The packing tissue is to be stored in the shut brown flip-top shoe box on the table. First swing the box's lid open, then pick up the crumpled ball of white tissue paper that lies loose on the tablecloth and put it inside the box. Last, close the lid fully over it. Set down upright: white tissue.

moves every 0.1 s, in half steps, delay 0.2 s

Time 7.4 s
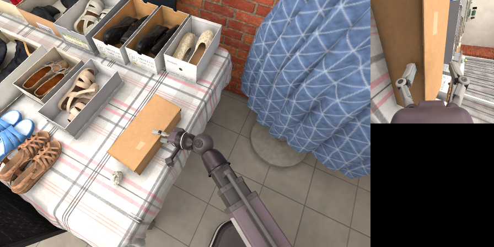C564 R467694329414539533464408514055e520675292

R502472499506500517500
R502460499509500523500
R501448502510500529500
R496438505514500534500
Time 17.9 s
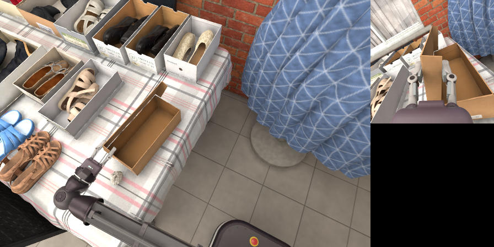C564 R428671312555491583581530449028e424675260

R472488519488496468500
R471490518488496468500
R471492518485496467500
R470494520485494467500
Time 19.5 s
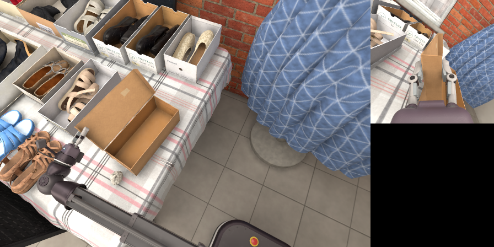C564 R404674327538498592569434470028e407675271

R483524510476506480500
R488520507479506485500
R493514504488506491500
R498506504493502497500
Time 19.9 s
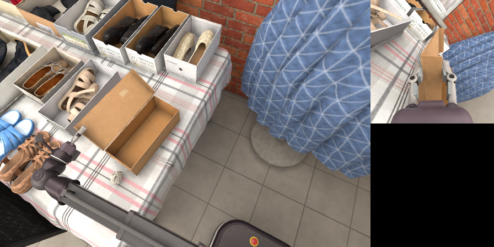C564 R401678329543507590557420480028e402675274

hold
hold
hold
R500500500500502500539
hold
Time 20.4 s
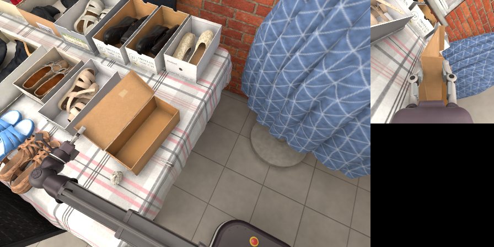C564 R400679330544509589555419481028e401675275

hold
hold
hold
hold
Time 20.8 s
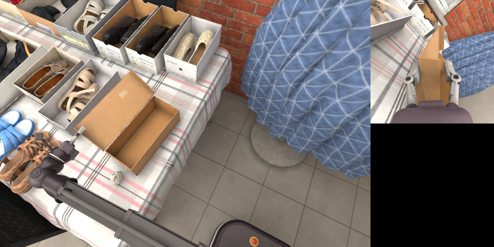C564 R400679330544509589555419481056e400675275

hold
hold
R495500489
R485498467502498499500
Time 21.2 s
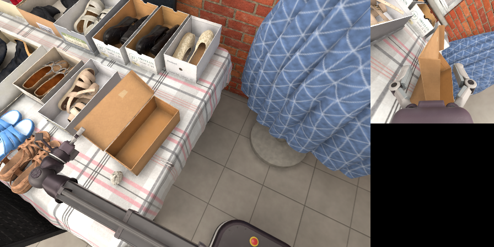C564 R400679330544509589555419481067e400675275

R483498452501498502500
R489502451501500506500
R505510462502504515500
R526518473501508525500
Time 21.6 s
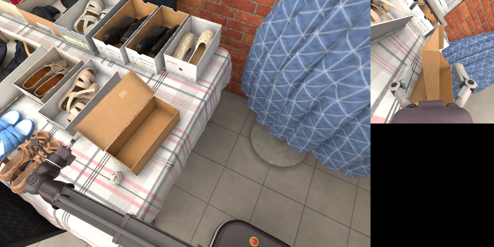C564 R397679322544509590556420481067e398675267

R539524476501512532500
R545528478500512535500
R540530478500512535500
R540528478500512535500
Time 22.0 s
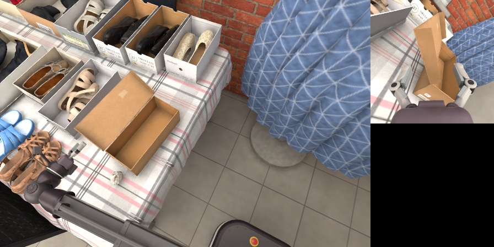C564 R403683316547517587570432476067e404675263

R539528476499514533500
R539530476499514533500
R538530477500512535500
R538528477500512535500
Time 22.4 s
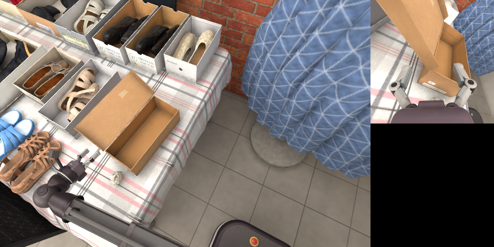C564 R412689311549530582582452469067e412675261

R537528476499514533500
R537528476499514533500
R536528474499514533500
R534526475499514533500
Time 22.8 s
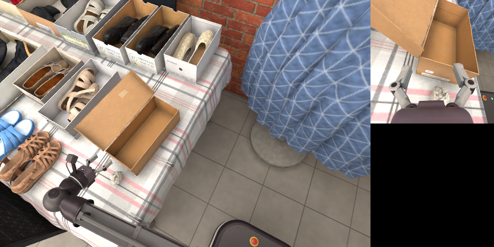C564 R420696306547542577588475460067e421675258

R529524478500512531500
R525518483501510525500
R516512488500506516500
hold
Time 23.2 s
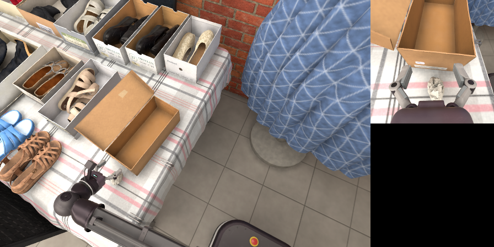C564 R428701300542554573587498451067e429675254

R502502499
hold
hold
R497512499493500504500
R492526498485500509500
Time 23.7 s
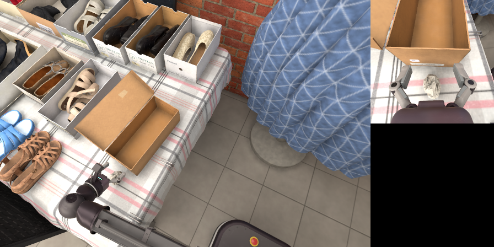C564 R429702299541555572587500450067e431675254

R489534493478500513500
R489538490473500514500
R491538489472500515500
R492536491474500516500
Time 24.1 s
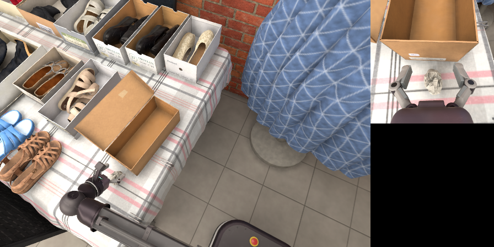C564 R427707298537567565587500450067e431675257

R494528490479500512500
R498520492483500510500
R498510497
R500502500
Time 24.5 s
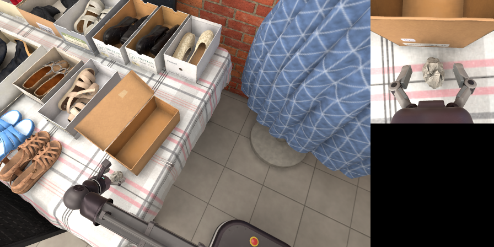C564 R425715296529581551587500450067e433675260

hold
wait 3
R501500502
hold
hold
